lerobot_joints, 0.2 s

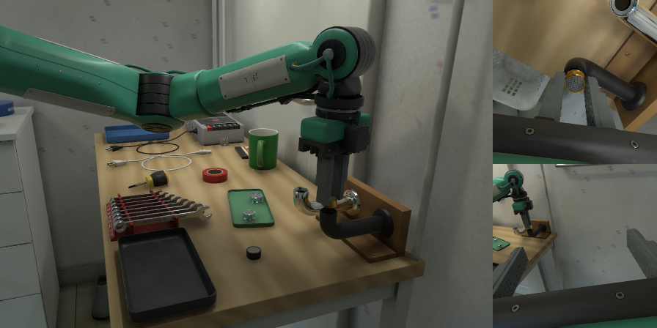R joints 37 22 -15 113 -99 60 -29, 613 -75 321, 40 91 -7, 92 -39 8, 110. L joints 49 57 -31 84 -114 108 168, 605 527 114, -1 -1 -100, 41 91 -1, 23. Torso joints 595. Camera 718 -47 354, -38 87 -32, 91 41 1
{"right_j1.pos": 36.6, "right_j2.pos": 22.2, "right_j3.pos": -14.6, "right_j4.pos": 113.5, "right_j5.pos": -99.0, "right_j6.pos": 60.2, "right_j7.pos": -28.9, "right_grip.pos": 100, "left_j1.pos": 48.6, "left_j2.pos": 57.0, "left_j3.pos": -31.3, "left_j4.pos": 83.7, "left_j5.pos": -114.3, "left_j6.pos": 108.1, "left_j7.pos": 167.5, "left_grip.pos": 21, "t1.pos": 595.2}

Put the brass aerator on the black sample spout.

{"right_j1.pos": 36.6, "right_j2.pos": 22.2, "right_j3.pos": -14.6, "right_j4.pos": 113.5, "right_j5.pos": -99.0, "right_j6.pos": 60.2, "right_j7.pos": -28.9, "right_grip.pos": 100, "left_j1.pos": 48.0, "left_j2.pos": 57.1, "left_j3.pos": -31.3, "left_j4.pos": 83.6, "left_j5.pos": -114.4, "left_j6.pos": 107.5, "left_j7.pos": 167.4, "left_grip.pos": 0, "t1.pos": 595.2}
